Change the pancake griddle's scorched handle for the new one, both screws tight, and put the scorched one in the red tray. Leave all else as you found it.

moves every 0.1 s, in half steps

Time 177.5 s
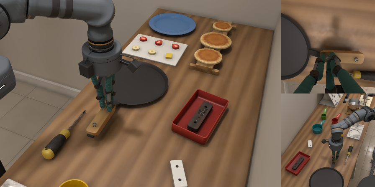C541 R477645409501600500541499409019e425562382

hold
R499494498501488502500
R499480498500466500500
R499474498500440500500
R496476495500418500500e500476494
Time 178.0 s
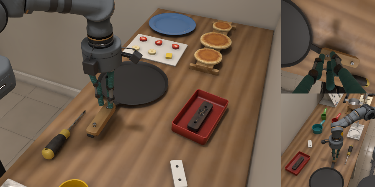C541 R476641409500600500568500427020e425558381

R495484491500404500500e495480491
R494492485498398501500e496478491
R493498483497396499500e495478491
R494500485500396500500e494484490
R492498486500396500500
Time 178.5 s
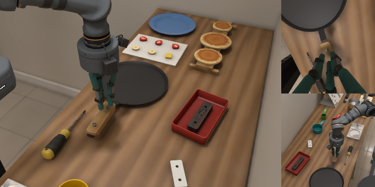C541 R475640405500600500599500514020e423553379

R494498485500396500500
R494498485498394501500
R493500483497394499500
R494498485499396498500
R492498484500396500500e496488491
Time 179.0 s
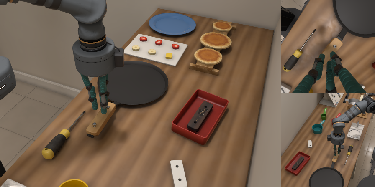C541 R473639401501600500542500591020e422547376

R493500483498396501500
R494500485498396501500
R494498485498394501500
R494498485500394500500
R493498483500396500500e496488489
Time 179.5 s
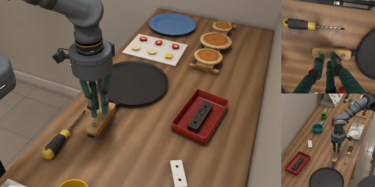C541 R472639396500600501447500585020e422543373

R492500484498396501500e497492493
R494500485497396499500e495490493
R494500485498394501500e497488493
R492498486498394501500
R492500486498396501500
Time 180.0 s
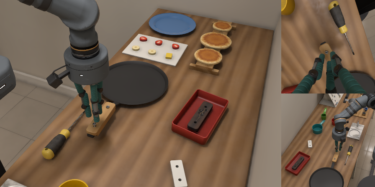C541 R470639392500600500400500502020e421540371

R495502487500396500500
R496504491500396500500
R499506496497398499500
R500506500497402499500e501500502
R500506500498416501500
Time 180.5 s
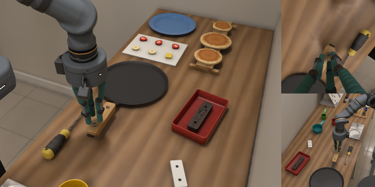C541 R469640391500600500439500420020e421537370

R499504498500438500500
R500504500500462500500
hold
hold
hold
R500500500500500500500
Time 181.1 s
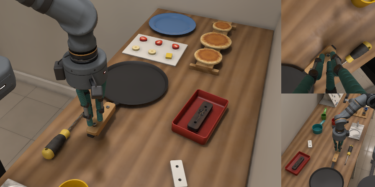C541 R469641391500600500460500409020e422537370

R500500500500498500500
R502506499500486500500
R501512497500472500500
R501514497500468500500
R499514498500470500500
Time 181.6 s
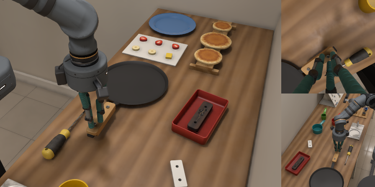C541 R469643390500600500476500403020e423538370

R500512500500472500500
R500510500500478500500
R500506500499488498500
hold
R500498500500500500500
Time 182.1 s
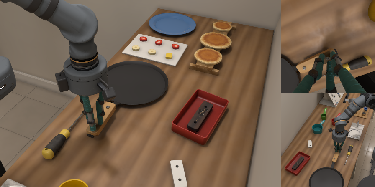C541 R469645390500600500492500400020e424538371

hold
hold
hold
hold
R498502501
hold
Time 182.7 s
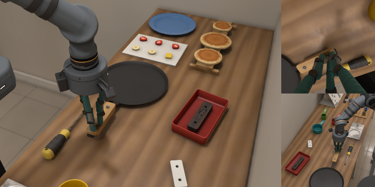C541 R469645390500600500491500400020e424538371

hold
hold
R500500500500500500488
hold
hold
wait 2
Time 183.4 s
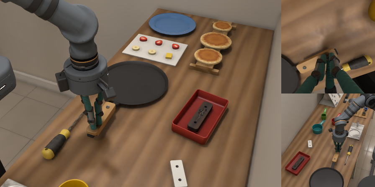C541 R469645390500600500492500400011e424538371

hold
R500500500500500500496
hold
R500500500500524500500
R500500500500568500500
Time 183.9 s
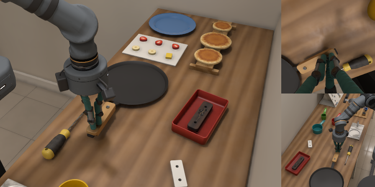C541 R469645390500600500484500401010e424538371

R500500500501598502500e493510498
R500500500503606501500
R500500500502606499500
R500500500500606500500
R500500500501608502500e494512500
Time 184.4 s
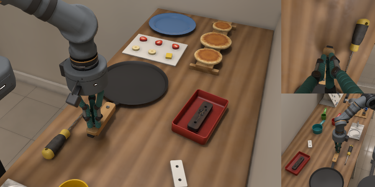C541 R469645390500600500415500448010e422540371

R500500500503608501500
R499500498502608499500
R499500498500608500500
R499500498501608502500
R499500498502606499500e491512499
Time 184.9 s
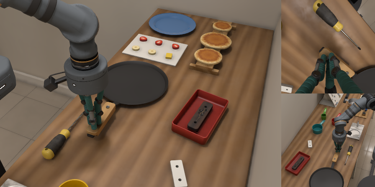C541 R469645390500600500416500554010e421543371

R499500498502606499500
R499500498502608499500
R499500498501608502500
R499500498501608502500e492514501
R499500498502608499500
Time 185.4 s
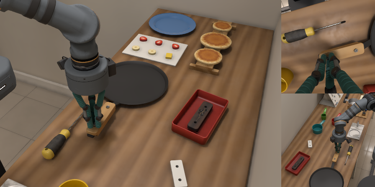C541 R469645391499600500501500600010e419546371

R499500498502606499500
R499500498500606500500
R499500498500608500500
R499500498500608500500e502496499
R499500498500608500500
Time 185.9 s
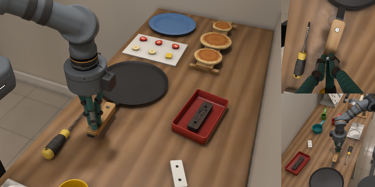C541 R469645391500600500585500552010e418547371

R499500498501608502500
R499500498502608499500e502498499
R499500498500606500500
R500500500501606502500
R499500498501608502500e499500498
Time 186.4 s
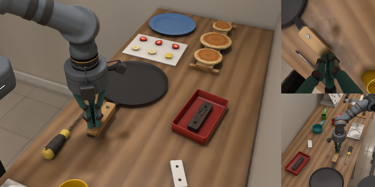C541 R469645390500600500590500456010e418548371

R499500498500608500500
R499500498500608500500
R499500498500608500500
R499500498500582500500e491516504
R499500498500540500500
